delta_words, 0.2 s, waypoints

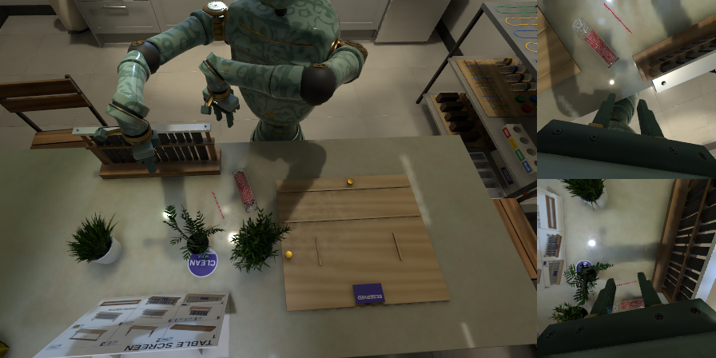R -334 685 424, -10 99 -6, -41 1 91, 39. L -134 725 624, 0 100 0, -81 0 58, 39. Base. Camera 1013, 2 88 48, 100 -2 0

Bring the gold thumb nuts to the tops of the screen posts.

R left 1 away 1 tipaway 0 close 1 L left 1 away 1 tipaway 0 B480525551
